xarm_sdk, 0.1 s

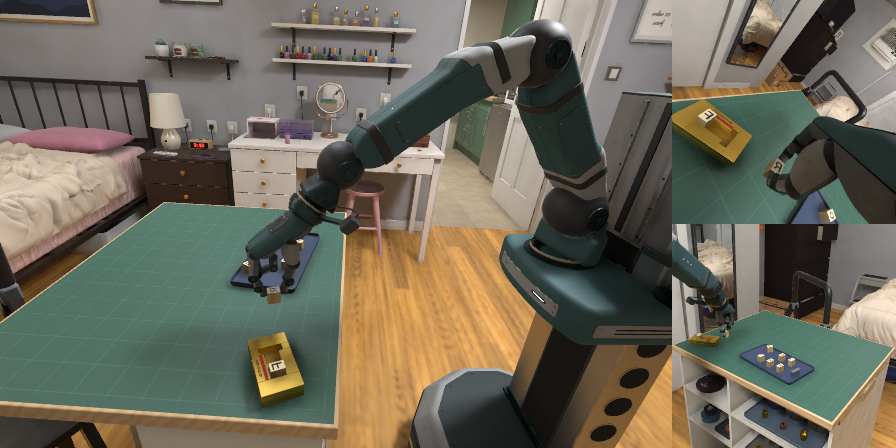R 665 152 75, 1 -1 -100, 97 24 0, 8, tips 15 30 124, 15 63 125, 6 45 63. Camera 593 644 428, -5 -91 -42, -100 4 4
arm.set_servo_cartesian([665.1, 152.0, 75.0, 179.8, 0.8, 103.8])
arm.set_gripper_position(75)
arm.move_thumb(15.2, 30.4, 124.4)
arm.move_index(15.2, 62.8, 125.2)
arm.move_middle(6.4, 44.9, 63.3)

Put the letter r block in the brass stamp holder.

arm.set_servo_cartesian([658.8, 205.8, 72.2, 179.7, 0.0, 107.5])
arm.set_gripper_position(0)
arm.move_thumb(15.7, 38.0, 122.4)
arm.move_index(16.2, 55.4, 123.2)
arm.move_middle(6.4, 45.0, 63.2)
